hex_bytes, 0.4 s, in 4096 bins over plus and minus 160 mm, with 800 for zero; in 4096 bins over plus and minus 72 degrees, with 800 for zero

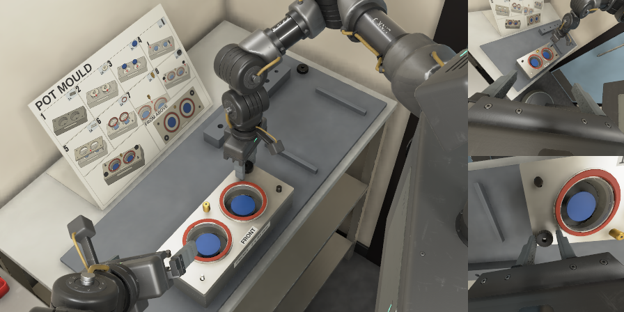R 11 1082 847, 0 100 0, -50 0 -87, 39. L -128 768 438, 23 66 72, 95 -32 0, 110. Base. Camera 2001, -1 78 63, 100 1 0

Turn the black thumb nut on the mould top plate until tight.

7F88008067FD8062C7A51800800800800800800000800800800
